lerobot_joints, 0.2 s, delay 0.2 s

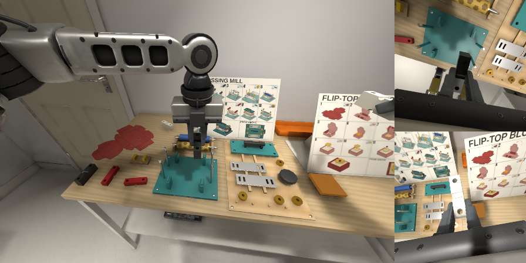R joints 121 95 -79 125 -87 92 30, 366 -396 316, 63 0 -78, 0 -100 0, 20. L joints 111 15 -96 94 110 -88 78, 401 -1 197, 1 0 -100, 0 -100 0, 19. Torso joints 356. Base. Head 0 37. Camera 127 0 438, 80 0 -61, 0 -100 0
{"right_j1.pos": 121.2, "right_j2.pos": 95.2, "right_j3.pos": -78.7, "right_j4.pos": 124.7, "right_j5.pos": -87.5, "right_j6.pos": 92.4, "right_j7.pos": 29.8, "right_grip.pos": 18, "left_j1.pos": 111.1, "left_j2.pos": 14.6, "left_j3.pos": -95.9, "left_j4.pos": 94.4, "left_j5.pos": 110.0, "left_j6.pos": -88.1, "left_j7.pos": 78.4, "left_grip.pos": 18, "t1.pos": 356.0, "forward.pos": 0.0, "left.pos": 0.0, "turn_left.pos": 0.0, "pan.pos": -0.1, "tilt.pos": 37.3}

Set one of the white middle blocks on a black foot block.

{"right_j1.pos": 121.1, "right_j2.pos": 94.9, "right_j3.pos": -78.7, "right_j4.pos": 124.7, "right_j5.pos": -87.6, "right_j6.pos": 92.3, "right_j7.pos": 30.0, "right_grip.pos": 0, "left_j1.pos": 111.0, "left_j2.pos": 14.6, "left_j3.pos": -95.9, "left_j4.pos": 94.4, "left_j5.pos": 109.9, "left_j6.pos": -88.1, "left_j7.pos": 78.3, "left_grip.pos": 0, "t1.pos": 356.0, "forward.pos": 8.9, "left.pos": -0.9, "turn_left.pos": -4.7, "pan.pos": -0.2, "tilt.pos": 37.3}
